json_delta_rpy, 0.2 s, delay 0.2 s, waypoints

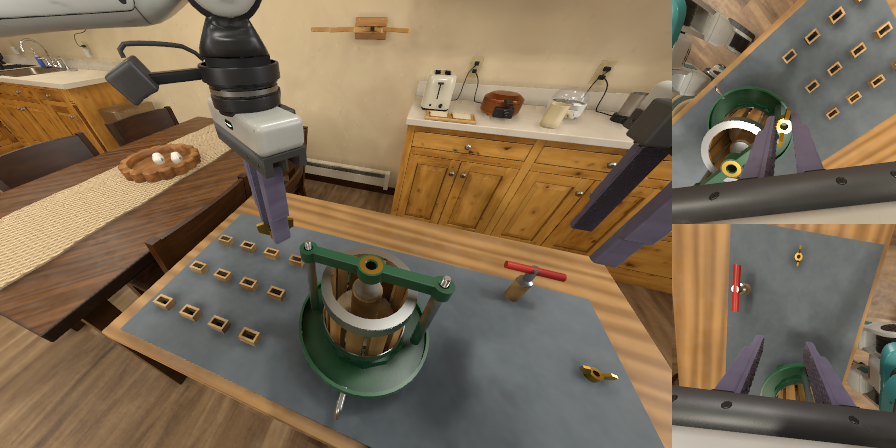R 380 -330 313, 0 0 -100, -95 31 0, 56. L 405 99 297, 0 1 -100, 75 66 0, 20. Base. Head 2 41. Camera 154 2 527, 75 2 -66, 3 -100 0

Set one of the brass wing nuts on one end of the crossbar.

{"right": {"position": {"x": 0.1, "y": -0.3, "z": 1.0}, "rotation": {"roll": 0.2, "pitch": -0.1, "yaw": -0.5}}, "left": {"position": {"x": 6.2, "y": -39.8, "z": -5.0}, "rotation": {"roll": -0.5, "pitch": -0.1, "yaw": 0.5}, "grip": 0.00}, "head": {"pan": -0.3, "tilt": 0.0}}
